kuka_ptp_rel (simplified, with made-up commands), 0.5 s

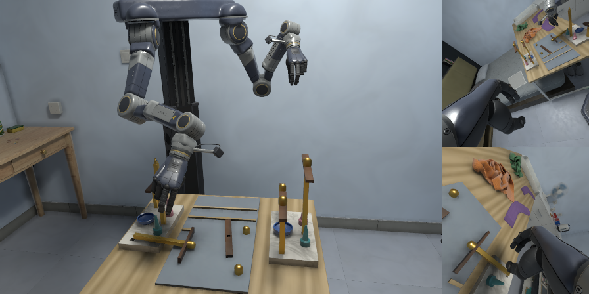R joints 35 40 -57 58 -8 -77 54, 565 -375 148, -22 -25 -94, 74 -67 0, 28, tips 15 25 124, 24 68 126, 6 68 125, -10 41 66, -21 39 59. L joints 83 34 -39 124 67 -115 -27, 331 331 391, -1 0 -100, -87 50 1, 37, tips 15 -21 125, 23 -73 125, 6 -72 125, -10 -40 66, -22 -39 59. Torso joints 740. Base. Camera 1321 -655 605, -80 49 -34, 54 84 -5

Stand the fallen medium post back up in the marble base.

R: PTP_REL {A1 -6.01, A2 0.07, A3 0.02, A4 -14.63, A5 -1.18, A6 9.17, A7 7.97}
L: PTP_REL {A1 0.08, A2 -0.11, A3 -0.02, A4 0.06, A5 -0.04, A6 -0.01, A7 -0.08}
